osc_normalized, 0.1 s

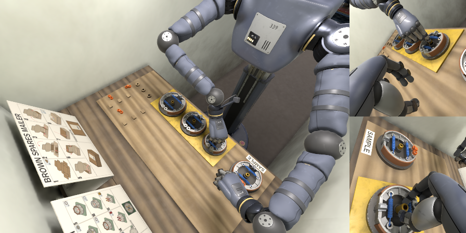R 403 123 78, 0 -1 -100, 42 91 -1, 3, tips 16 33 124, 17 59 126, 7 45 63, -10 43 55, -22 42 51. L 565 272 144, 1 -24 -97, 44 87 -21, 31, tips 15 -24 124, 24 -70 125, 7 -70 126, -10 -40 66, -22 -39 60. Base. Camera 806 240 800, -39 -40 -83, -75 66 3

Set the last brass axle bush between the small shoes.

[0.000, 0.000, 0.000, 0.012, -0.009, 0.000, 1.00, 0.000, 0.000, 0.000, 0.000, 0.000, 0.000, 0.000, 0.000, 0.000, 0.000, 0.000, 0.000, 0.000, 0.000, 0.000, 0.000, 0.000, 0.000, 0.000, 0.000, 0.000, 0.35, 0.000, 0.000, 0.000, 0.000, 0.000, 0.000, 0.000, 0.000, 0.000, 0.000, 0.000, 0.000, 0.000, 0.000, 0.000, 0.000, 0.000, 0.000]
